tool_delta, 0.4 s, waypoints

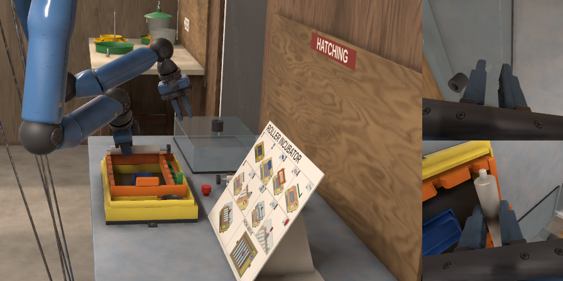R -220 610 1986, 7 78 63, -14 -61 78, 23. L -57 546 2170, 36 93 12, -93 35 7, 22. Base. Camera 710, 1 28 96, 100 -5 0

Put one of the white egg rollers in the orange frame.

R501490514500500500493 L500500500499500499500 B500500500
